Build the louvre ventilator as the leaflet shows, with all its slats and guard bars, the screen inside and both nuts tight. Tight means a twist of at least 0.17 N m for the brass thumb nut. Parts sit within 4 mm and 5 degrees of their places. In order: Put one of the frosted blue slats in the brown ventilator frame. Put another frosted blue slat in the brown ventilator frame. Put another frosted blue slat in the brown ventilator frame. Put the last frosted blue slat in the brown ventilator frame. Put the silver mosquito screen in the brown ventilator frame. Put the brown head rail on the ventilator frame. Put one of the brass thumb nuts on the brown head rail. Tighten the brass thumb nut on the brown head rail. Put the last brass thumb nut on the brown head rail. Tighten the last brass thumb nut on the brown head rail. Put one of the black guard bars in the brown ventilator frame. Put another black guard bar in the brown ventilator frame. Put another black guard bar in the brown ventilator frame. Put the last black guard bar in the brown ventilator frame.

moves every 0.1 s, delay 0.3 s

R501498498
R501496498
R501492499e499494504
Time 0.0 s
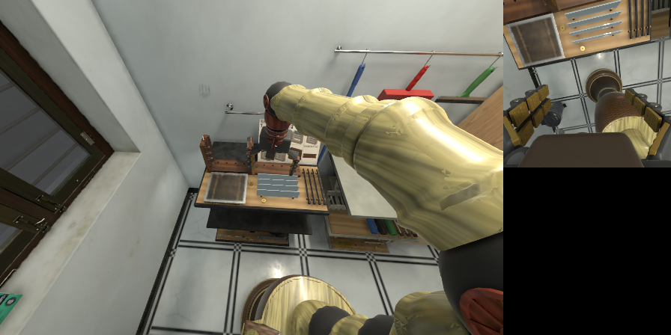C550 R513622343500600500597500476132e541528245

R501485499e499486504
R501478499e499480503
R501473498e499479502
R501473498e499479503
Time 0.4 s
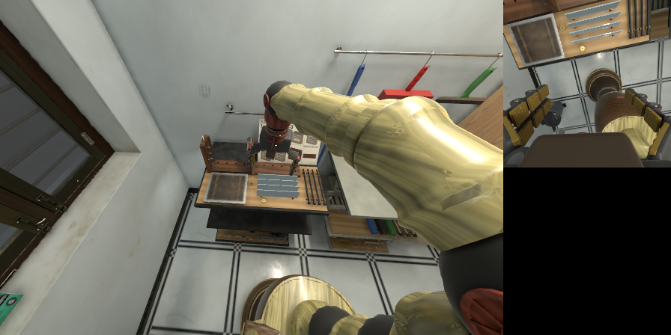C550 R513621343500600500597500476132e541529245

R501474498e499479503
R501477498e499479504
R500477499e499479504
R501478499e499479504
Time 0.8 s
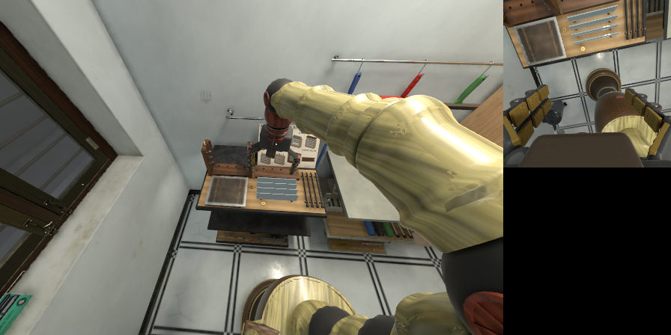C550 R513620343500600500597500476132e541529245

R501478498e499479504
R501477498e499479503
R501477498e499479504
R501477498e499479504
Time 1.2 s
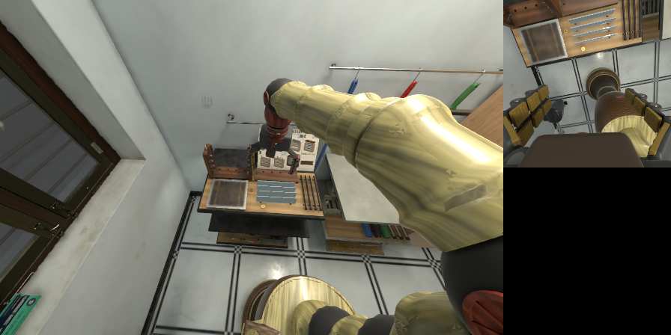C550 R513620343500600500597500476132e541529245

R501478498e499479504
R501479499e499479504
R501484499e499480505
R501491498e499488505
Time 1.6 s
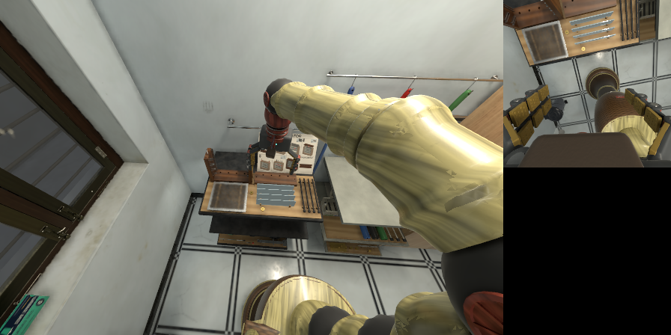C550 R513620343500600499597500476132e541529245

R501496498
hold
hold
hold
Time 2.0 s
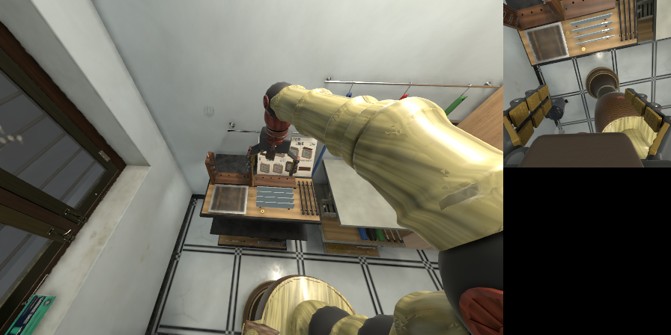C550 R513622343500600499597500476132e541528245

hold
B501502504
B505506515
B510511530
B514517544
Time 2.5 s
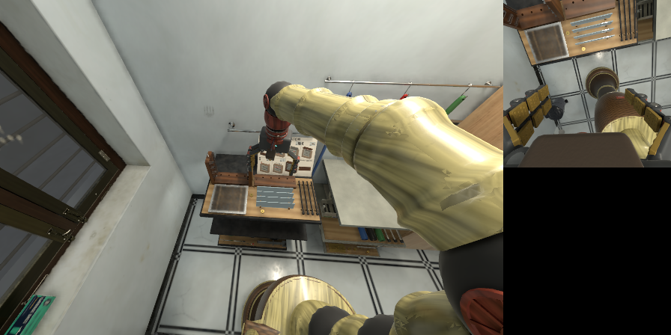C550 R513622343500600499597500476132e541528245

B517523556
B520527566
B522529573
B522530576
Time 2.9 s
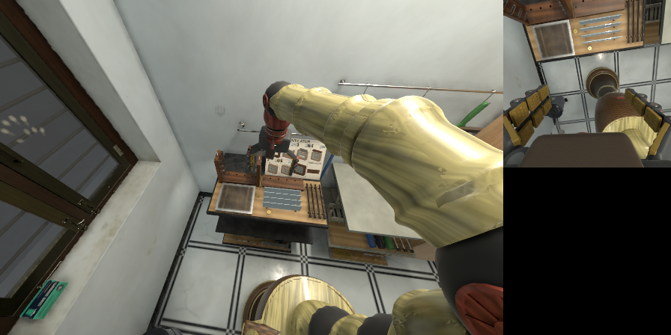C550 R513622344499600500597501476132e539528247

B522531575
B521529571
B520526564
B517521554
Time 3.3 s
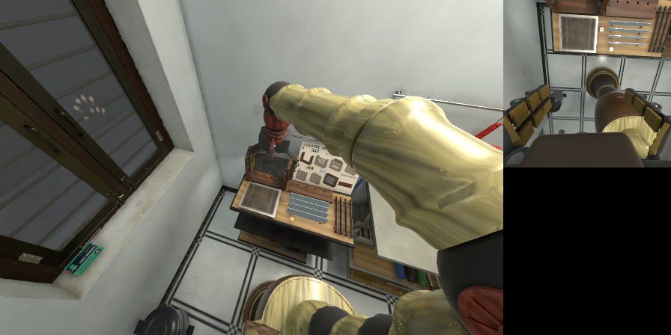C550 R513622343500600499597500476132e541528245

B513516541
B508511526
B503505512
hold
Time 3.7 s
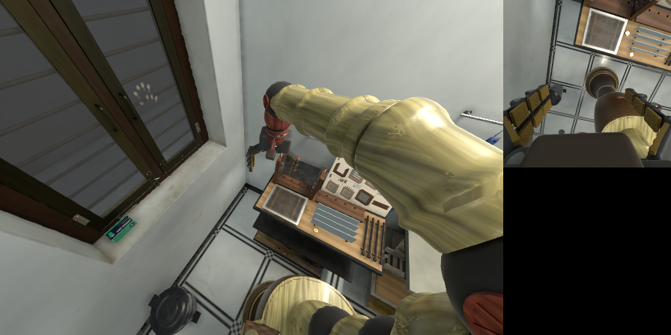C550 R514621343500600499597500476132e542528244

hold
hold
hold
hold
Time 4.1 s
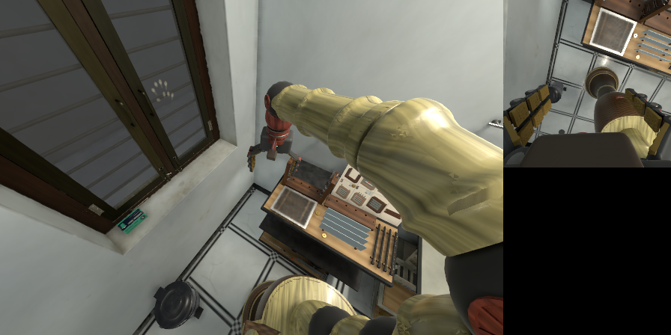C550 R514621342500600499597500476132e542528244

hold
hold
hold
hold
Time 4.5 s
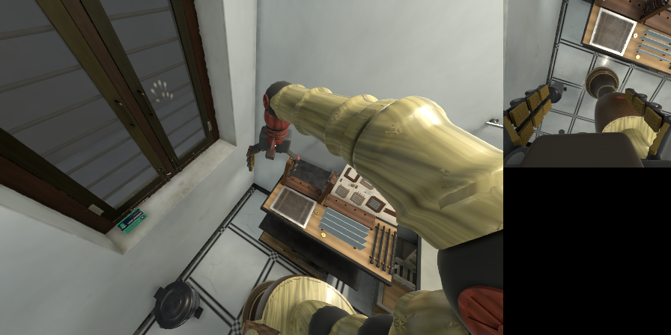C550 R513622343500600499597500476132e541528245

hold
R507504498500498500460
R516510496500496500460
R529518492500492500460
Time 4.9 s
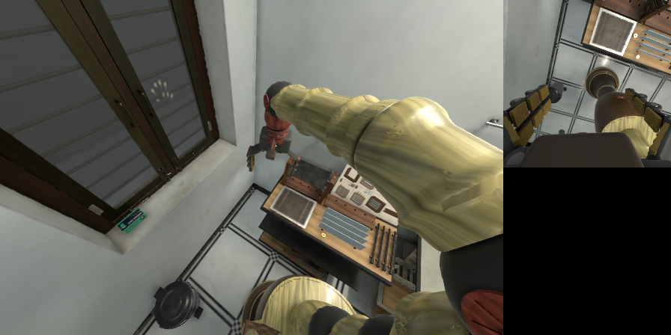C550 R513621343500600500597500476132e541528245

R541525490500489500500
R550531488501487500500
R554536488501486499460
R556537488500485499460
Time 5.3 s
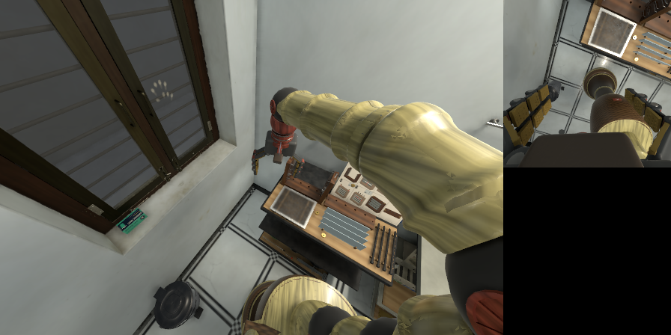C550 R520626342499600499598500483131e542528244

R556538487500484499460
R556538487500483499460
R556538487501483498460
R556538487501484498460
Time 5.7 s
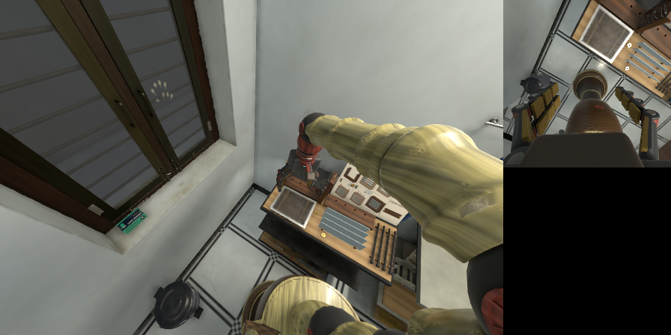C550 R540641338498600499600502503100e544528243

R557537487501484498460
R557538487500484498460
R557538487500483498466
R556538488500483499500
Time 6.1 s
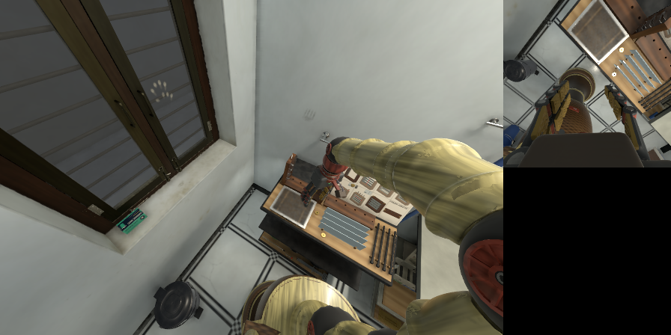C550 R563658333498600500596502527063e548530247

R556538487500484499500
R557538487501484498500
R556538487501483498500
R556538487500483498500
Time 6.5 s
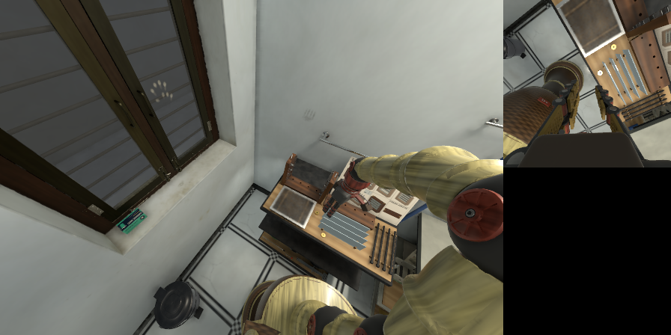C550 R586674328498600499587502549027e557534257

R555538488500484498500
R553541488500485498500
R549544489501486498500
R538550492501490498500
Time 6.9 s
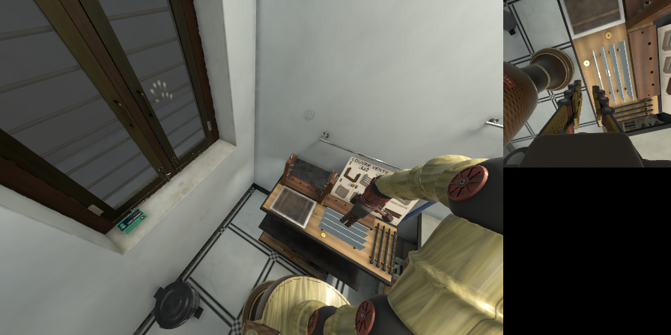C550 R609691323498600500573501568020e571541267

R525552494500493498500
R511545497
R502532499
R498516500
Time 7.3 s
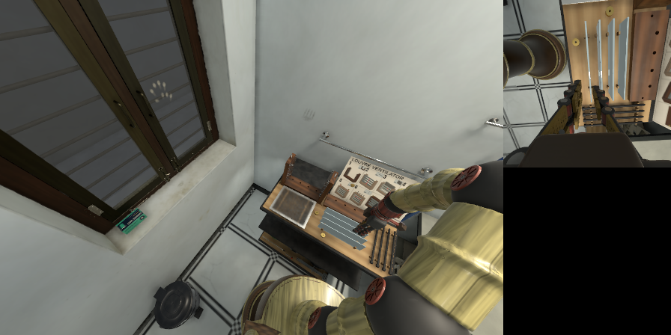C550 R628710318498600500559501581020e588554276

R498504499501500499500
hold
hold
hold
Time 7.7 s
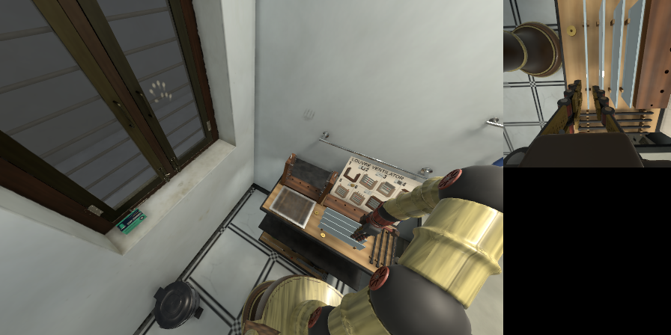C550 R631725317499600499556501583020e596563281

hold
R498498500
R498497500
hold
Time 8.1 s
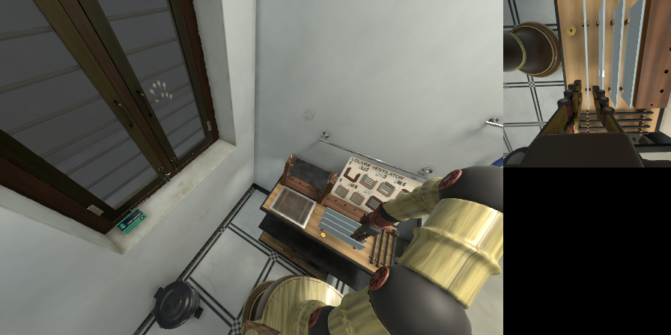C550 R632725318500600500556500583020e596563282

hold
hold
R496514501
R493529503
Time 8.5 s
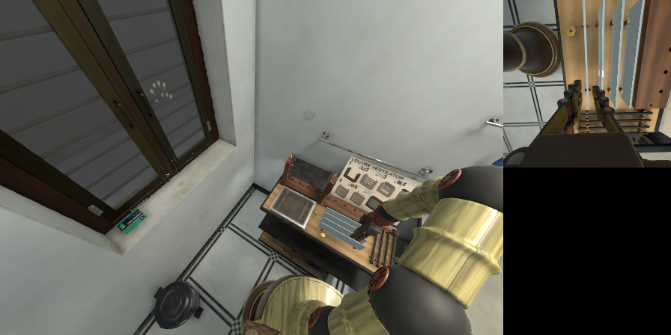C550 R631724318500600500556500583020e596563282

R492535503
R496531502
R497527500
R497522498
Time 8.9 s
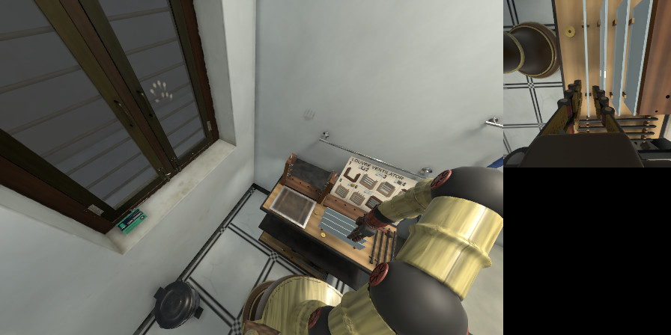C550 R630732319500600500556500583020e598568285

R498511499
R499503499
hold
R498498499501500500480
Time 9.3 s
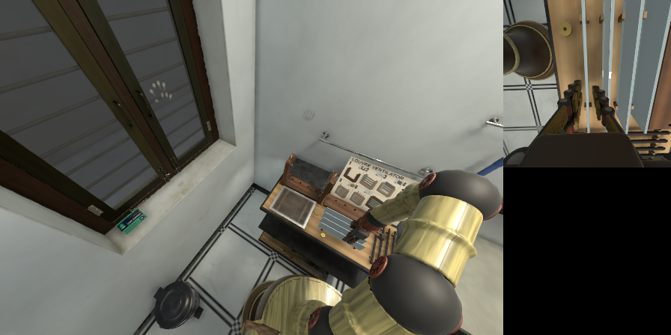C550 R629743319500600500556500583020e602577290

hold
hold
R499499499
hold
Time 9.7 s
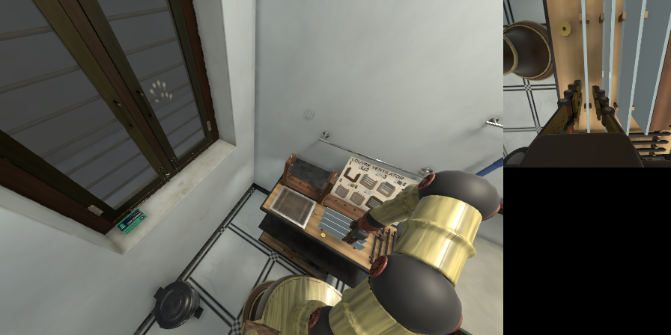C550 R629744319500600501556499583020e602577290

hold
hold
R499498499
hold
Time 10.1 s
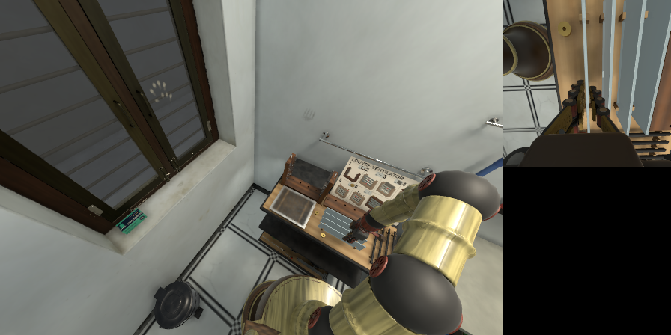C550 R629744319500600501556499583005e602578290

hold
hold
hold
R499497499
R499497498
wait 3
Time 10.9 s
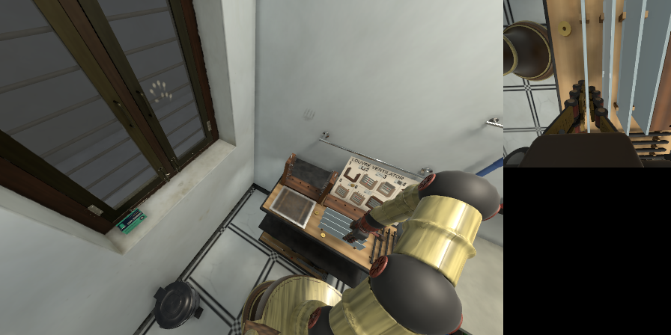C550 R629744319500600501556499583004e602577290

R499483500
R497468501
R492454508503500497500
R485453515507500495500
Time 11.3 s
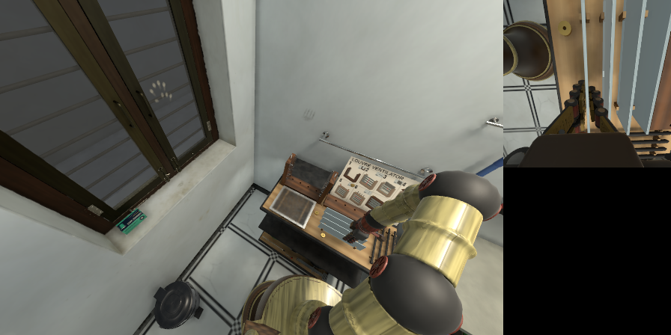C550 R629744318500600501557499582004e602577289

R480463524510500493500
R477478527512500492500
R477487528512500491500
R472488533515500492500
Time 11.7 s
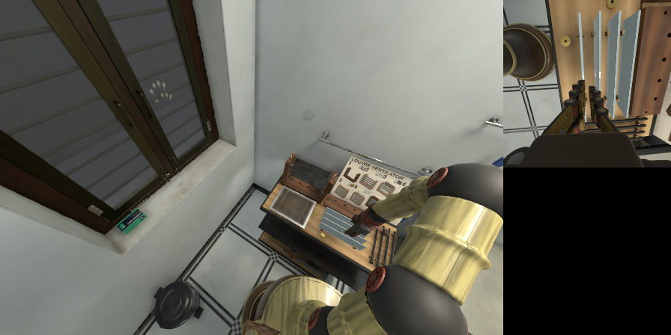C550 R626726324506600508556490582004e593565284

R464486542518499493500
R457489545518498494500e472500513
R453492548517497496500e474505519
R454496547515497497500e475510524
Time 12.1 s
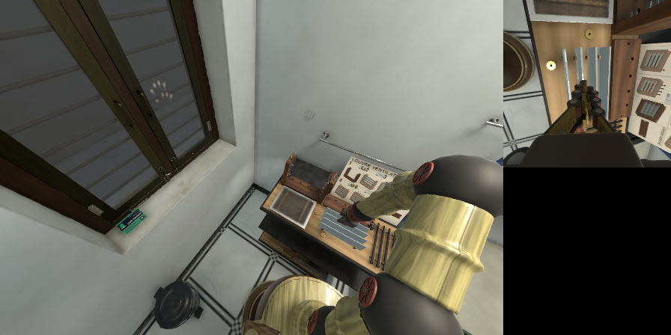C550 R616720337518595526553468578000e582559283

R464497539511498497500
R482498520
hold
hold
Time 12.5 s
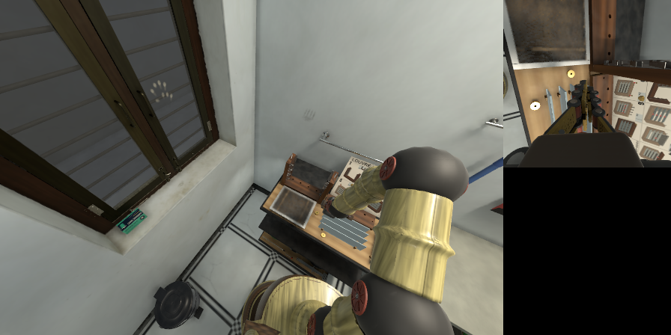C550 R598718356523585547548448571000e571560290

R509500489498500503520
R517502480494500505500
R528503469489500505500
R536505461485501504500
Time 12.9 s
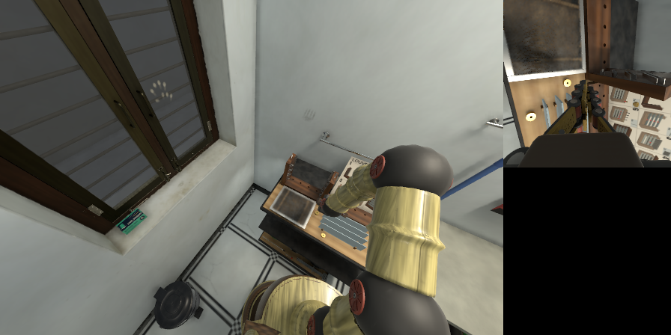C550 R596718359524584549547446570000e568561292

R541506455482502504500
R542507452481502506500
R543505452483501508500
R543505452485501510500
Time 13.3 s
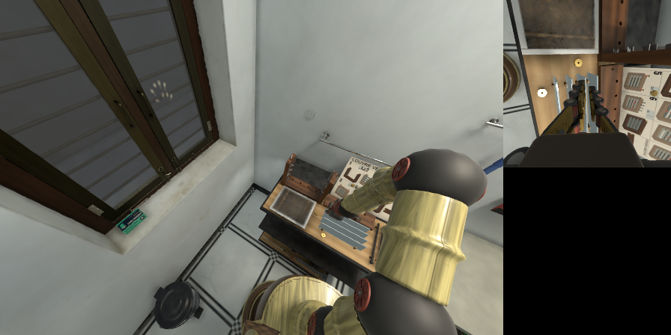C550 R608720346518592534551462577010e575559288

R538505456486501510500
R530505463488501507500
R519502476491500504500
R509500487495500502500
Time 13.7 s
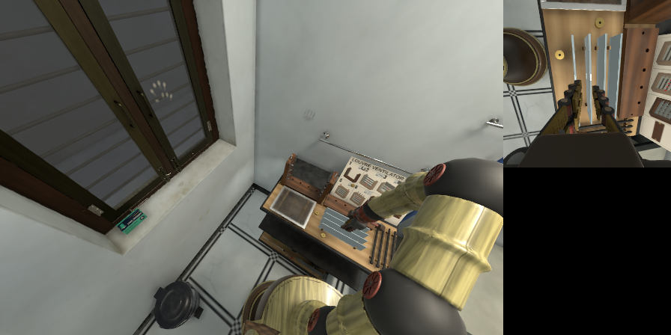C550 R624723326506599511556487582020e588560283

R503499494497500500500
hold
R500499499
hold
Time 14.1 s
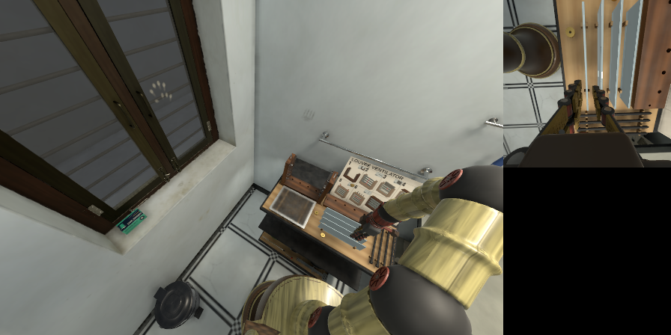C550 R631724318499600501556499583020e596563281

hold
R499498499
R498500499
R495513501
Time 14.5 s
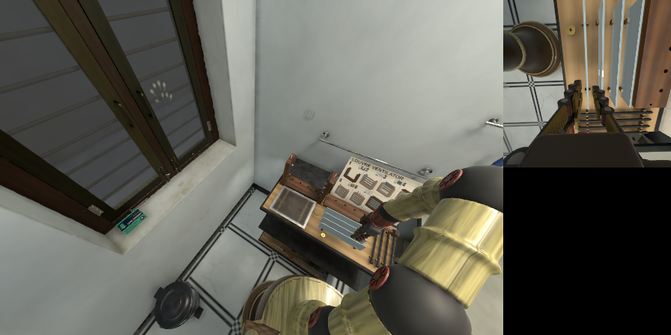C550 R632725317500600500556500583020e596563282

R492527503500501501500
R493534503
R496531502
R498526500
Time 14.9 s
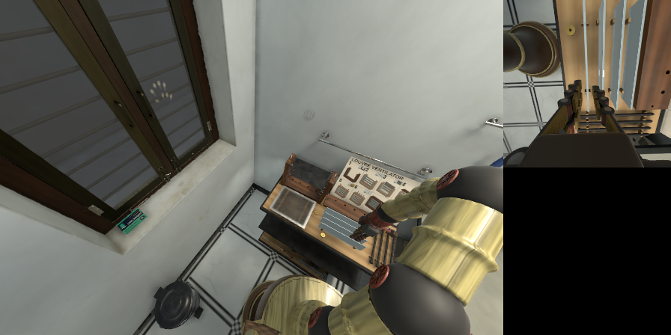C550 R631728318500600500556500583020e597565283

R497521498
R498512499
hold
hold
